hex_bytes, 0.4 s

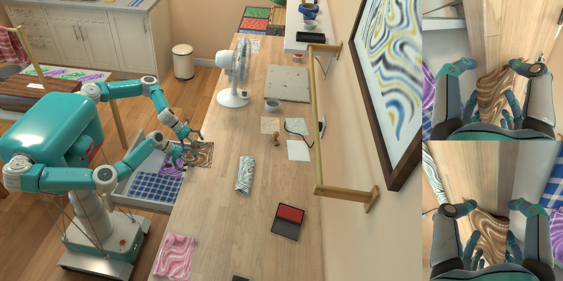R -113 1097 1000, 70 71 -6, -38 45 81, 70, tips 0 -42 123, 41 0 123, 0 41 123, -41 0 123. L -85 1096 1128, 67 70 -23, 68 -46 57, 71, tips 0 43 123, 41 0 123, 0 -42 123, -42 0 123. Base. Camera 2011, 0 69 73, 100 1 0

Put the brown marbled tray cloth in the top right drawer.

8008008008008008008A780085B7EF76D8007E680076D7E68938007E680D80280280080080077180080080E80E8008028007F48017F4800801800800800
